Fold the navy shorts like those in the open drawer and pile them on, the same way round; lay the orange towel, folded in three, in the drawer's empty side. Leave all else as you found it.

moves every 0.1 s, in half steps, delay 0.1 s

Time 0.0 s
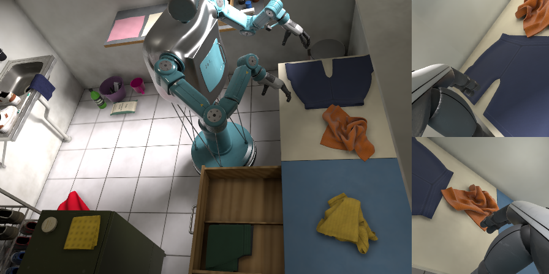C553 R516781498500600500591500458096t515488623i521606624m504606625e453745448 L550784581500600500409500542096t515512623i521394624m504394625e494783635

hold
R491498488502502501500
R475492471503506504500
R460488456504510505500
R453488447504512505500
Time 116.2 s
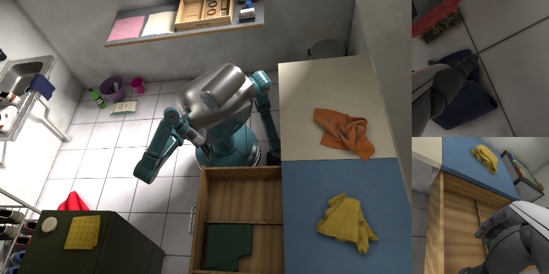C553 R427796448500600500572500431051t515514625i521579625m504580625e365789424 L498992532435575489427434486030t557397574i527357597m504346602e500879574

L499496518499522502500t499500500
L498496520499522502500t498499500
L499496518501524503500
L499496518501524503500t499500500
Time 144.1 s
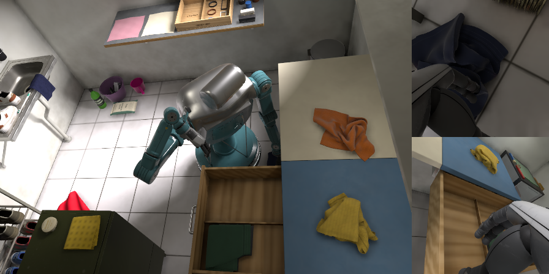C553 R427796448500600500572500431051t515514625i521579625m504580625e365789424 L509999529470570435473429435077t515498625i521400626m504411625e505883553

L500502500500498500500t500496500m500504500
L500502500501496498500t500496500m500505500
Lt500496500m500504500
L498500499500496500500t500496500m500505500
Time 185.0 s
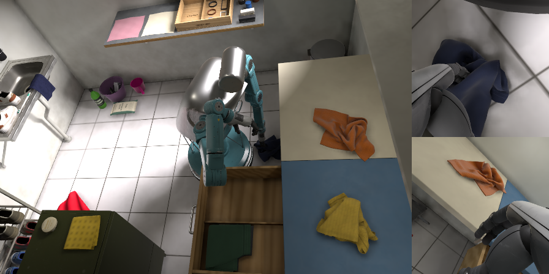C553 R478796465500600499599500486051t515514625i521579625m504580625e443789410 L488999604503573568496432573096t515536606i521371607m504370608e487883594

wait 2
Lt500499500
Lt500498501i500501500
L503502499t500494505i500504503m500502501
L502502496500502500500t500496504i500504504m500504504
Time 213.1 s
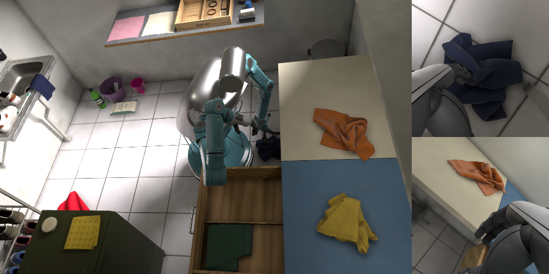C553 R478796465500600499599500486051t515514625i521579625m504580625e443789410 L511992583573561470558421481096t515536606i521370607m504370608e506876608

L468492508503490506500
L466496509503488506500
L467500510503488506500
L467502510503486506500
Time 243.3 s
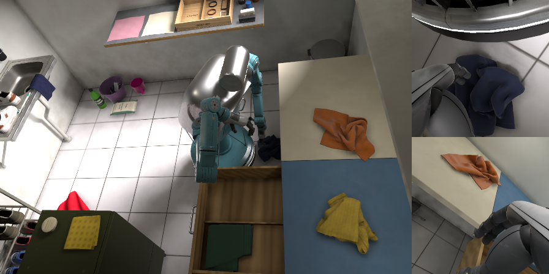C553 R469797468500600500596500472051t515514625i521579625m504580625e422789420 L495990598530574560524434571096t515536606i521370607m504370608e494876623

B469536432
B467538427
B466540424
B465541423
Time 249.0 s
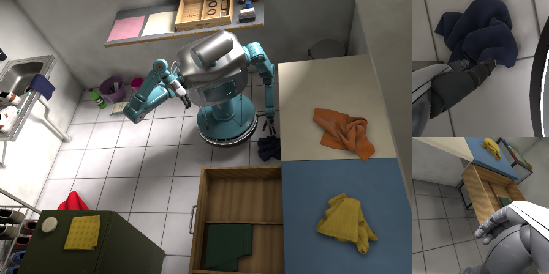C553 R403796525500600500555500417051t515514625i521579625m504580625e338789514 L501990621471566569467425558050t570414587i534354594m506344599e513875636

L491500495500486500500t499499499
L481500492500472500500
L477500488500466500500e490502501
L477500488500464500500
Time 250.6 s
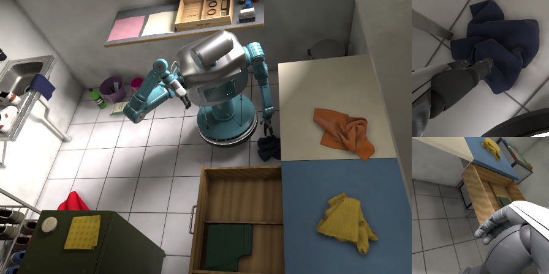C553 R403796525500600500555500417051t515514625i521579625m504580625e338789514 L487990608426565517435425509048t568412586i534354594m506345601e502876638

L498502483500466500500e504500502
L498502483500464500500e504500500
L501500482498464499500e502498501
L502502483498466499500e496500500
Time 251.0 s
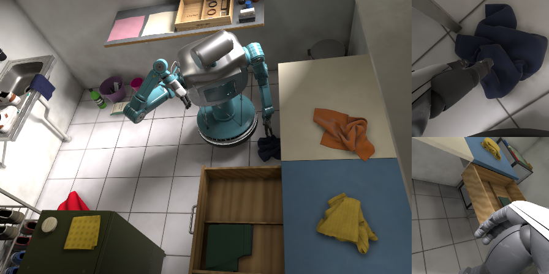C553 R403796525500600500555500417051t515514625i521579625m504580625e338789514 L486990604424565499435425495048t568412586i534354594m506345601e503876638

L502502483500466500500e494502499
L503502481500464500500e496502500
L505502482498464499500e491502500
L506504485498464499500
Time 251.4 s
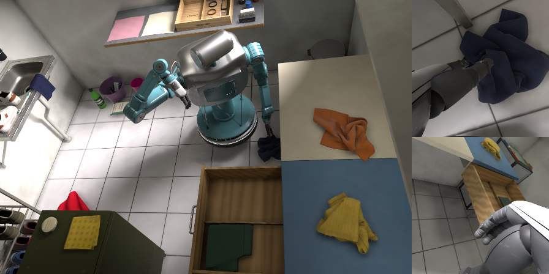C553 R403796525500600500555500417051t515514625i521579625m504580625e338789514 L487991599428566477439425476048t568412586i534354594m506345601e502876638

L508504486498464499500
L509504484498464499500
L512504486500466500500
L511502488500466500500
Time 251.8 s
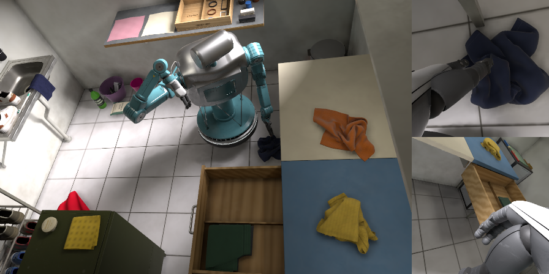C553 R403796525500600500555500417051t515514625i521579625m504580625e338789514 L489992595437566458447425462048t568412586i534354594m506345601e497877637

L513502489498464499500
L513504489498464499500
L515506490498466499500
L516504491499466497500
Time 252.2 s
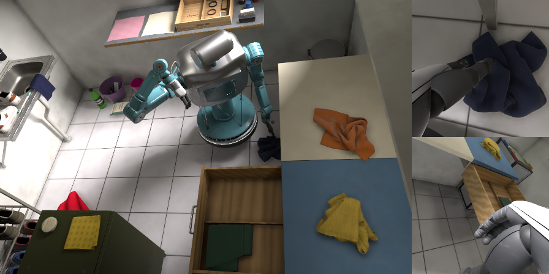C553 R403796525500600500555500417051t515514625i521579625m504580625e338789514 L493992592450565443458424450048t568412586i534354594m506345601e493877636

L515504494501464498500
L516504495501464498500
L517506493498464499500
L516506495498466499500e491502491
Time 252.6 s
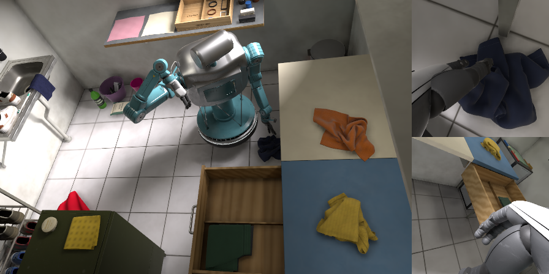C553 R403796525500600500555500417051t515514625i521579625m504580625e338789514 L497993590468566432472424441048t568412586i534354594m506345601e489878634

L512502499501478498500e497502496
hold
L500500500500500500500
hold
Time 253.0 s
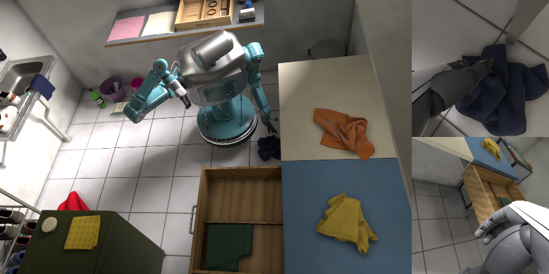C553 R403796525500600500555500417051t515514625i521579625m504580625e338789514 L499994589477566428480425438048t568412586i534354594m506345601e488878633

hold
L500514500
L498530499
L499534497499500502500
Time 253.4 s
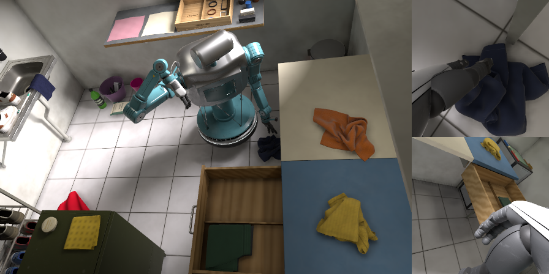C553 R403796525500600500555500417051t515514625i521579625m504580625e338789514 L499995589477565428480424438048t568412586i534354594m506345601e490878632

L498530499
L498524499
L502520501
L502516501
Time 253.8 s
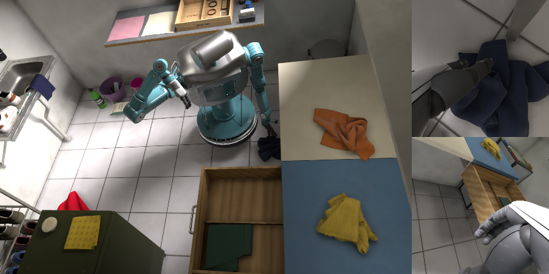C553 R403796525500600500555500417051t515514625i521579625m504580625e338789514 L498999589476565427480424438048t568412586i534354594m506345601e497881623

L504512502e510506465
L503510499501500498500e501504455
L506508497e495504450
L499508497e493504462
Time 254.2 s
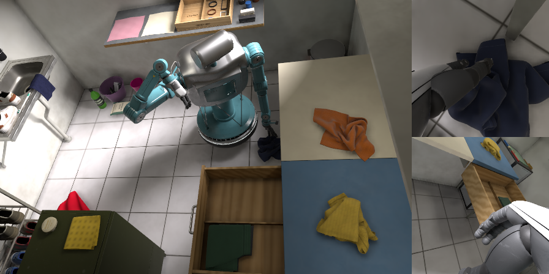C553 R403796525500600500555500417051t515514625i521579625m504580625e338789514 L499999589476565427480424439048t568412586i534354594m506345601e499882616

L492504493e495502479
L497500494500500500500e499500490
L498500492499500502500e498500495
L498500492
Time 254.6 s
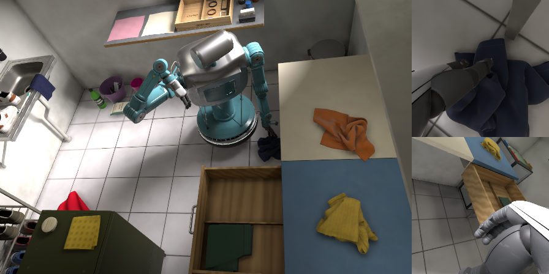C553 R403796525500600500555500417051t515514625i521579625m504580625e338789514 L499999587477565428480424438048t568412586i534354594m506345601e498883611

L498500492
L498498492497500501500
L498498492
L497500494
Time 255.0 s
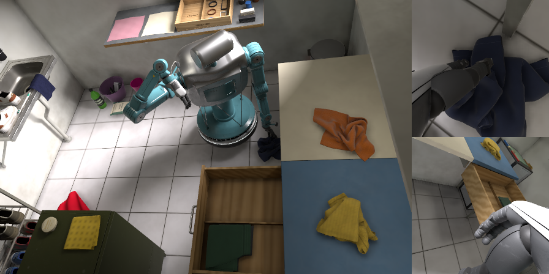C553 R403796525500600500555500417051t515514625i521579625m504580625e338789514 L498999586476564427480423439048t568412586i534354594m506345601e498883611

hold
hold
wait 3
L499500502
hold
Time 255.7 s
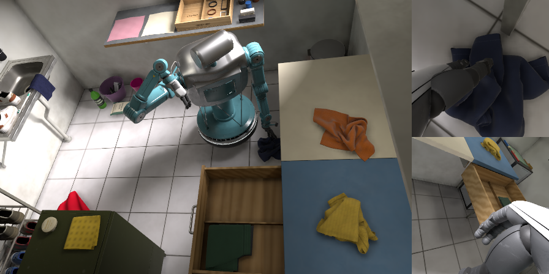C553 R403796525500600500555500417051t515514625i521579625m504580625e338789514 L498999585476564427480423439048t568412586i534354594m506345601e498883610

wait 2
Lt503504502i499501500
Lt511529515i496504505m499499498
Lt501567529i491510509m499510505
Lt469596528i490511509m499516507
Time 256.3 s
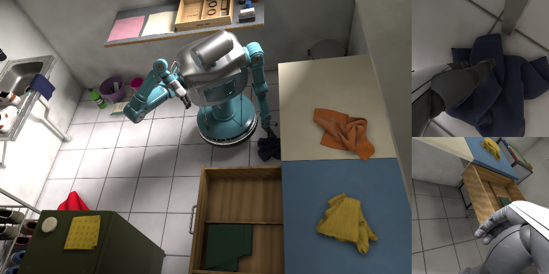C553 R403796525500600500555500417051t515514625i521579625m504580625e338789514 L498999585476564427480423439060t576427595i531358599m505346601e498883610

Lt439596507i492508505m499523506
Lt447564493i496506503m499515501
Lt470532486
Lt493511492i499502501
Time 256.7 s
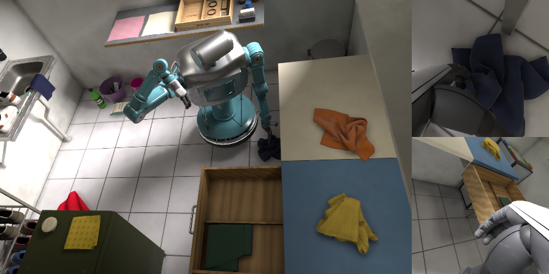C553 R403796525500600500555500417051t515514625i521579625m504580625e338789514 L498999585476564427480423439096t522530613i522369607m504369609e498883610

Lt496503495
Ri500501500 Lt496501497
R511506492503500499500e500502500
R525516479t500499500m500501500e497504501
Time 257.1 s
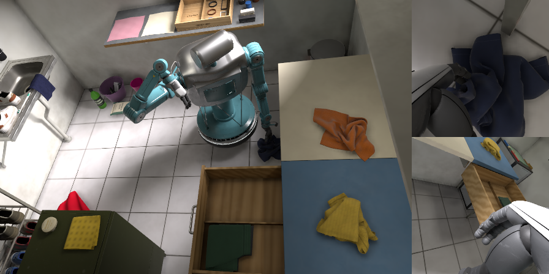C553 R403797524500600500555500417051t515514625i521580625m504580625e338789514 L498999585476564427480423439096t516536607i521370607m504370608e498883610

R537524470505500498500i500501500e497504501
R543526467506498497500e497500501
R549530465506498497500t500498500i500502500m500502500e500498500
R552534462505498496500t500499500i500501500m500501500e507502495
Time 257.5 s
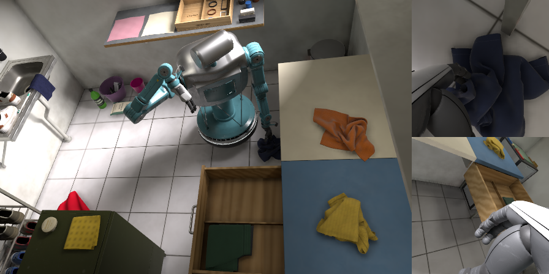C553 R410801519500600504556503417052t515513625i521581625m504580625e338789514 L498999585476564427480423439096t515537606i521370607m504370608e498883610

R555540462506500494500t500497500i500503500m500503500e520512484
R559546462507500495500t500499500i500501500m500501500
R561550463509498496500t500496500i500503500m500503500
R560552464510498494500t500499500i500501500m500501500
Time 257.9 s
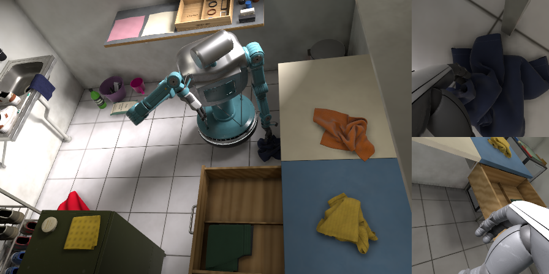C553 R423810510503599510557506418056t515511625i521583625m504583625e344793509 L498999585476564427480423439096t515537606i521370607m504370608e498883610

R557554467508498493500t500496500i500504500m500504500
R553556470508498493500t500499500i500501500m501501500
R548558474508498493500t500496500i500504500m501504500
R544560478510498494500t500498500i500501500m500501500
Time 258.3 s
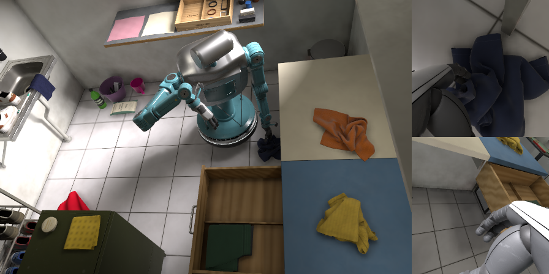C553 R435822504507598517558510419062t515508625i521586626m504586625e351801504 L498999585476564427480423439096t515537606i521370607m504370608e498883610

R538560480510500494500t500496500i500504500m500504500
R535562482510500494500t500498500i500501500m500502500
R531566489511498492500t500496500i500504500m500504500e508536498
R531568497513498493500t500498500i500502500m500502500
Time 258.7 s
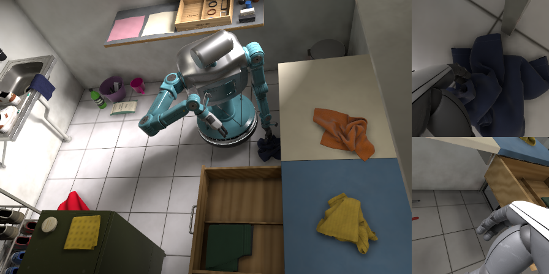C553 R443833500510597524559514420068t515505625i521589626m504589625e354807503 L498999585476564427480423439096t515537606i521370607m504370608e498883610

R533570506513498493500t500496500i500504500m500504500
R536576513513498493500t500498500i500502500m500502500
R537578520513498493500t500496500i500503500m500503500
R539580525513498493500t500498500
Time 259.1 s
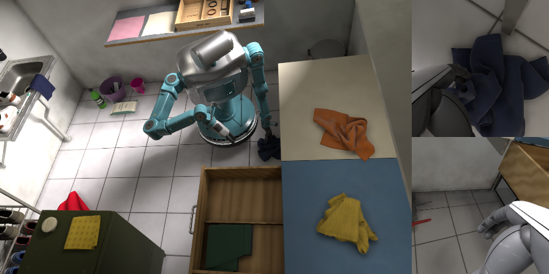C553 R451851502514593534562519423075t515502625i522592626m504592625e358819502 L498999585476564427480423439096t515537606i521370607m504370608e498883610

R538582530513498493500t500497500i500503500m500503500
R538584534513498493500
R535584540514498492500t500497500i500503500m500503500e519552510
R534582541514500492500
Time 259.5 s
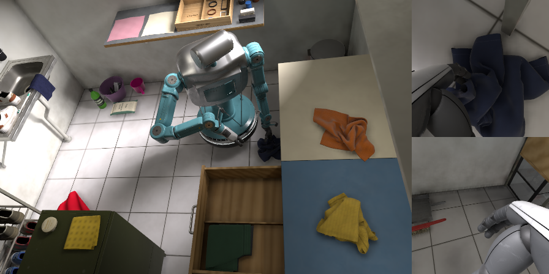C553 R459868509518588544564524427082t515498625i522595626m504595625e362831504 L498999585476564427480423439096t515537606i521370607m504370608e498883610

R531580539513500493500t500497500i499503500m500503500
R528580540513498493500
R523580542513498493500t501497500i500502500m500503500
R520576543512498495500
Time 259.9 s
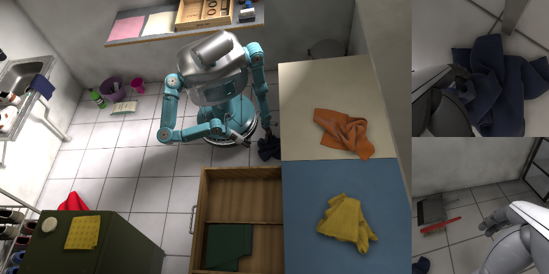C553 R465883517521583552566527430088t515495625i521599626m504598625e365840507 L498999585476564427480423439096t515537606i521370607m504370608e498883610

R516574543510498494500t500498500i500502500m500503500e512542525
R516574543510498494500i500502500e509540525
R512574545510500494500t500499500i500502500m500502500e510542528
R510574549509500496500t500498500i500501500m500502500
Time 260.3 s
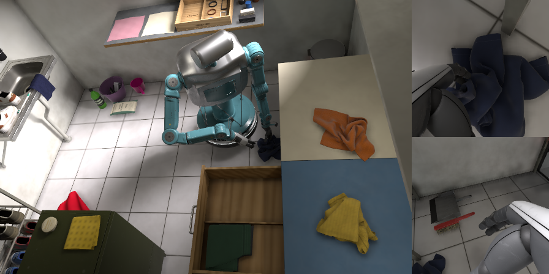C553 R469899526524577559568530433093t515492624i521601626m504601625e368850512 L498999585476564427480423439096t515537606i521370607m504370608e498883609

R507572549509498496500i500501500m500502500
R506572551509498496500t500498500i500501500m500502500
R504570552509500496500t500499500i500502500m500502500
R501568553509500496500
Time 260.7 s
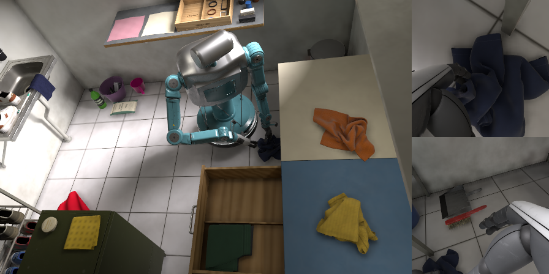C553 R472917539525571565570533437096t515491624i521603625m504603626e370861521 L498999585476564427480423439096t515537606i521370607m504370608e498883609

R499562552507498495500t500498500
R498558549507500495500m500501500
R498554546506500497500i500502499
R497548544506500497500t500500501i500501500m500499500e508518523
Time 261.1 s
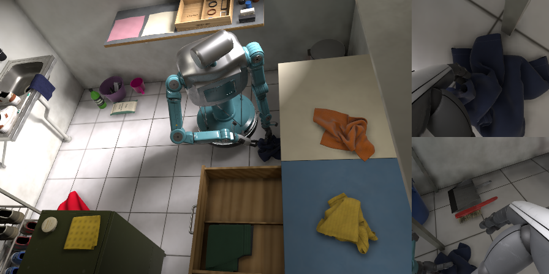C553 R472928549527567569571534439096t515490623i521603625m504604626e371866526 L498999585476564427480423439096t515537606i521370607m504370608e498883609

R495542538506500497500t500498500i500503499m500502500
R495538534505498498500
R497526523
hold
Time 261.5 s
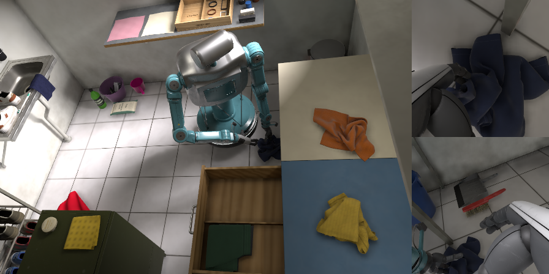C553 R471938558528563573573536441096t515488623i521605624m504606626e374870531 L498999585476564427480423439096t515537606i521370607m504370608e498883609

R499502502
hold
Lt500499501i500502502m500501501
L500500500502502501500t500498501e501500507
L501500503t500499500e505500507
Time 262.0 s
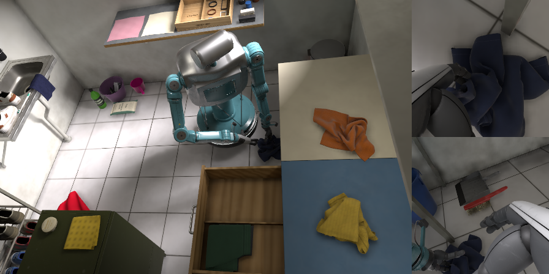C553 R471939559528563573573536441096t515487623i521605624m504607626e373870532 L498999585476564427480423439096t515536607i521371608m504370609e498883609

L503502504502502501500t500496504i500504503m500504504e506500506
L500502504t500494504i500506503m500503501
L501500503502500501500t500501499i500502501m500501500
L502500505t500498503i500504504m500505504e503498504
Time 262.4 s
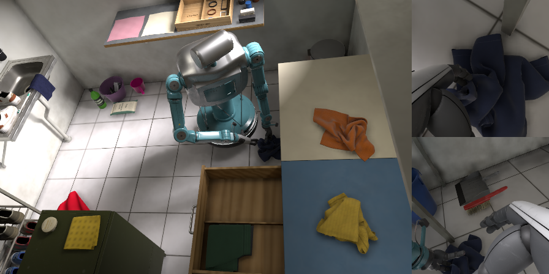C553 R471939558528563573573536441096t515487623i521605624m504607626e373870532 L498999586475565428480424438096t515532610i521376611m504374611e499883610

L502500505503500499500i500502503m500503504e502500505
L502502505t500496504i500504504m500505505e500500504
L501500503t500496502i500506504m500505504
L500502504t500495503i500506504m500506504
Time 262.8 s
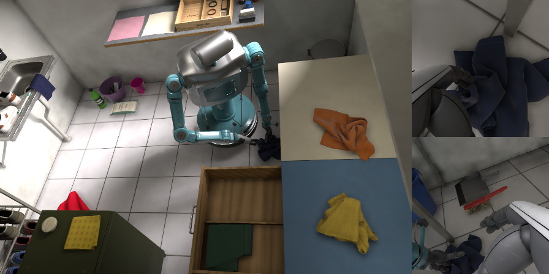C553 R471939559528563572573536441096t515487623i521605624m504607626e373870532 L498999587475566429480425437096t515531612i521378614m504377615e499883611

L503500504t500492505i500506504m500506504
L503500504503500499500t500493505i500502501m500501500
Lt500493503i500509503m500505501e504500502
L501502503t500503498i500504502m500503502
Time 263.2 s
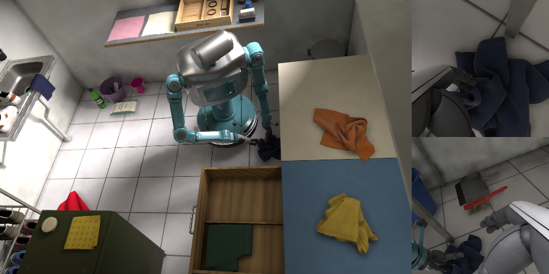C553 R471939558528563572573536441096t515487623i521605624m504607626e373870532 L499999588475566429480425437096t515523617i521385619m504383619e499883611

L502502505t500501500m500503503
L501500503t500498501i500500501m500503503
L503500504503502499500t500490506i500502502m500504503
L502500505t500490505i500503502m500505503
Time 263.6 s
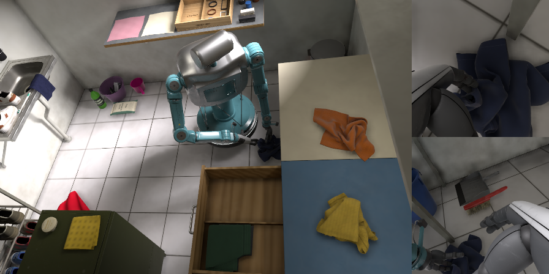C553 R471939558528563572573536441096t515487623i521605624m504607626e373871532 L499999588475567430480426436096t515522618i521389621m504386621e500883612

L501500503t500494503i500504503m500505503
Lt500495502i500505503m500505502
L502502501t500496501i500503501m500502500
Lt500486503i500508502m500504500
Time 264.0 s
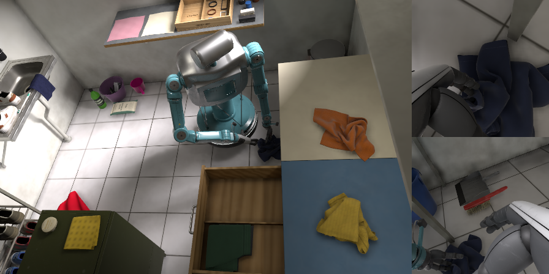C553 R471939559528563573573536441096t515487623i521605624m504607626e373870532 L499999589475568431479427436096t515513623i521392623m504392625e500883611

Lt500499500i500501500
Li500499500m500502501
Li500494499
hold
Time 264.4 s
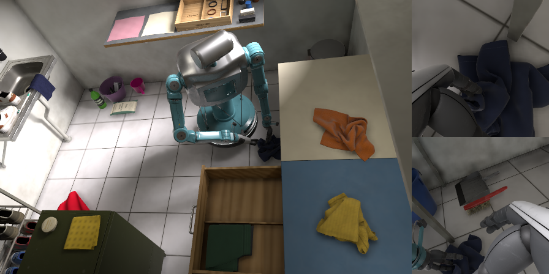C553 R471939558528563572573536441096t515487623i521605624m504607626e373871532 L499999589475568431479426436094t515507624i521400626m504396625e500883611

hold
Lt500501500
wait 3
L500496500e499498515
L500494500e499496531
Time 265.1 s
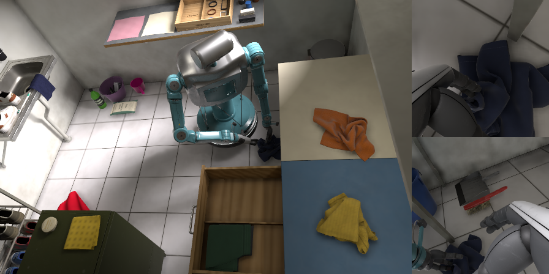C553 R471939559528563573573536441096t515487623i521605624m504607626e373871532 L499999589475568431479426436096t515511623i521397625m504396625e500883611

L500492500e497496535
L498492499e495496531
L501494498e494496519
Le498498508
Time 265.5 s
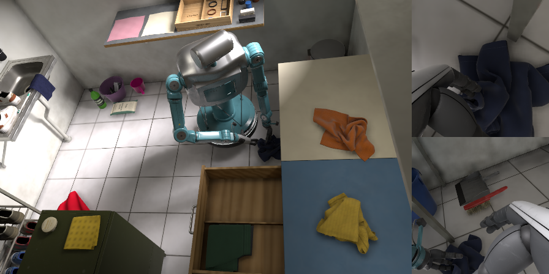C553 R471939559528563573573536441096t515487623i521605624m504607626e373871532 L499999589475568431479427435096t515511623i521397625m504396625e499882618

hold
hold
hold
Rt503502501i500502499
Rt524518503i503513494m500508499
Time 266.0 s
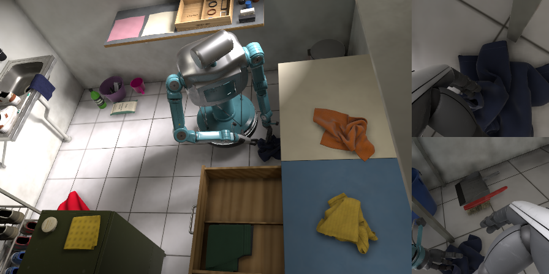C553 R471939559528563573573536441096t515487623i521605624m504607626e373871532 L499999589475568431479427435096t515511623i521397625m504396625e499882619

Rt551550494i507526485m501525493
Rt553580474i511531478m501539483
Rt530580464i510526478m501537477
Rt506554471i506517482m501526478
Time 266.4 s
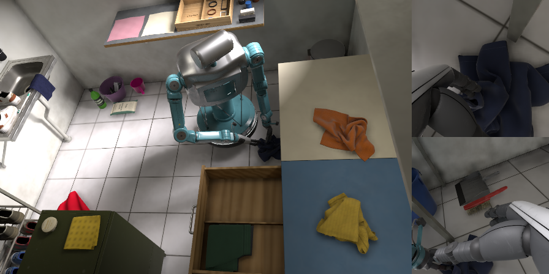C553 R471939559528563573573536441085t565530618i528629611m505631619e373871532 L499999589475568431479427435096t515511623i521397625m504396625e499882619

Rt495526484
Rt495511493
hold
Ri500496505m500493508
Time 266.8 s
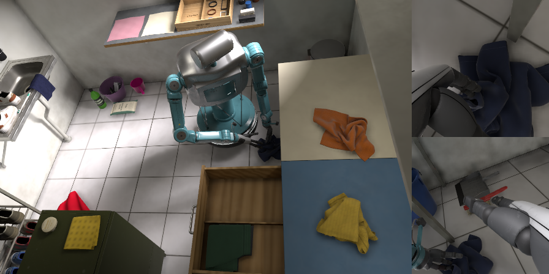C553 R471939558528563573573536441051t571585588i534646594m505657598e373871532 L499999589475568431479427435096t515511623i521397625m504396625e499882619

Rm500493508
Rt499501499m500494507
Ri500497503
Ri500501498m500498503
